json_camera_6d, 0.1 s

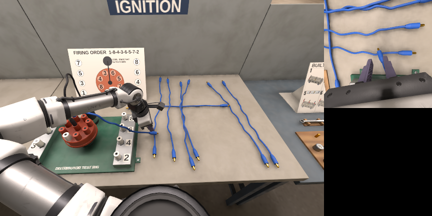R -52 83 678, 25 58 77, 22 74 -63, 28. Base. Head -2 47. Camera 633, 0 -68 -73
{"arm": {"position": [-0.052, 0.083, 0.678], "rotation": [0.943, -0.329, -0.055, 0.222, 0.743, -0.632], "gripper": 0.028}, "base": [0.000, 0.000, 0.000], "head": [-0.029, 0.821]}

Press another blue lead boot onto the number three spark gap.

{"arm": {"position": [-0.039, 0.099, 0.692], "rotation": [0.938, -0.347, 0.010, 0.291, 0.769, -0.569], "gripper": 0.028}, "base": [0.000, 0.000, 0.000], "head": [-0.030, 0.821]}
